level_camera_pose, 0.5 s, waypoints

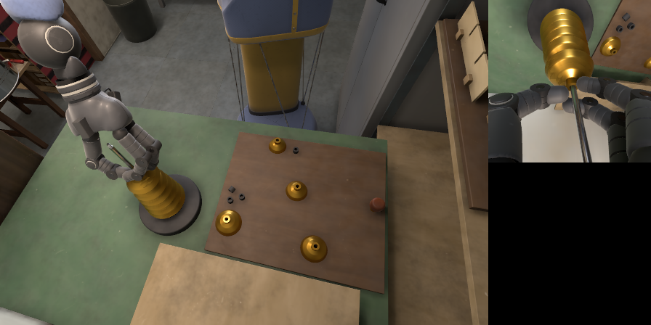R -277 470 232, 14 89 -43, 99 -16 0, 0, tips 0 -13 159, 15 18 161, -15 1 157. Base. Camera 1624, -9 88 47, 99 10 0
R431618308514589457599484500000t500500500i500500500m500500500 B500500500

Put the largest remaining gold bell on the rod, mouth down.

R431619308514589457599484500007t500496500i500503500m500504500
